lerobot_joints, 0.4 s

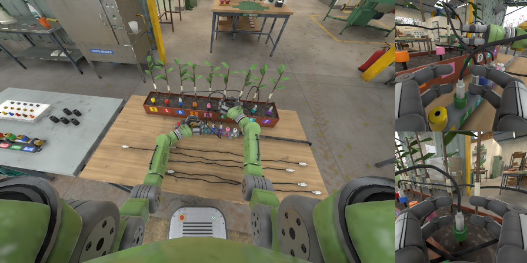R joints 11 4 29 59 101 -44 14, 737 -166 957, 89 46 1, 46 -89 -1, 24, tips 19 -20 131, 18 20 131, -18 23 131, -18 -22 131. L joints -2 -3 31 53 114 -62 5, 624 -21 889, 58 -81 1, -81 -58 0, 25, tips 18 20 130, 18 -21 130, -18 -20 130, -18 20 131. Torso joints 685. Base. Head 0 55. Camera 106 0 1521, 57 0 -82, 0 -100 0
{"right_j1.pos": 10.9, "right_j2.pos": 4.3, "right_j3.pos": 28.6, "right_j4.pos": 58.7, "right_j5.pos": 100.9, "right_j6.pos": -44.4, "right_j7.pos": 13.8, "right_grip.pos": 19, "right_thumb_x.pos": 18.5, "right_thumb_y.pos": -19.9, "right_thumb_z.pos": 130.6, "right_index_x.pos": 18.4, "right_index_y.pos": 20.1, "right_index_z.pos": 130.9, "right_middle_x.pos": -18.4, "right_middle_y.pos": 23.5, "right_middle_z.pos": 130.9, "right_ring_x.pos": -18.4, "right_ring_y.pos": -22.0, "right_ring_z.pos": 130.7, "left_j1.pos": -2.0, "left_j2.pos": -3.3, "left_j3.pos": 31.3, "left_j4.pos": 53.0, "left_j5.pos": 114.3, "left_j6.pos": -62.2, "left_j7.pos": 5.0, "left_grip.pos": 20, "left_thumb_x.pos": 18.3, "left_thumb_y.pos": 20.2, "left_thumb_z.pos": 130.3, "left_index_x.pos": 18.4, "left_index_y.pos": -20.5, "left_index_z.pos": 130.4, "left_middle_x.pos": -18.4, "left_middle_y.pos": -20.4, "left_middle_z.pos": 130.4, "left_ring_x.pos": -18.4, "left_ring_y.pos": 20.5, "left_ring_z.pos": 130.8, "t1.pos": 685.5, "forward.pos": 0.0, "left.pos": 0.0, "turn_left.pos": 0.0, "pan.pos": 0.1, "tilt.pos": 54.9}

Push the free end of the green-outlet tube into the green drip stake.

{"right_j1.pos": 15.0, "right_j2.pos": -7.0, "right_j3.pos": 37.7, "right_j4.pos": 68.5, "right_j5.pos": 95.2, "right_j6.pos": -50.6, "right_j7.pos": 26.1, "right_grip.pos": 19, "right_thumb_x.pos": 18.4, "right_thumb_y.pos": -19.6, "right_thumb_z.pos": 130.7, "right_index_x.pos": 18.4, "right_index_y.pos": 20.7, "right_index_z.pos": 130.7, "right_middle_x.pos": -18.4, "right_middle_y.pos": 21.1, "right_middle_z.pos": 130.9, "right_ring_x.pos": -18.4, "right_ring_y.pos": -21.0, "right_ring_z.pos": 130.7, "left_j1.pos": 5.0, "left_j2.pos": -7.7, "left_j3.pos": 36.2, "left_j4.pos": 57.6, "left_j5.pos": 114.3, "left_j6.pos": -76.9, "left_j7.pos": 17.0, "left_grip.pos": 20, "left_thumb_x.pos": 18.3, "left_thumb_y.pos": 20.1, "left_thumb_z.pos": 130.3, "left_index_x.pos": 18.4, "left_index_y.pos": -20.4, "left_index_z.pos": 130.4, "left_middle_x.pos": -18.4, "left_middle_y.pos": -20.1, "left_middle_z.pos": 130.2, "left_ring_x.pos": -18.4, "left_ring_y.pos": 20.3, "left_ring_z.pos": 130.9, "t1.pos": 685.5, "forward.pos": 0.0, "left.pos": 0.1, "turn_left.pos": 0.0, "pan.pos": 0.0, "tilt.pos": 54.9}
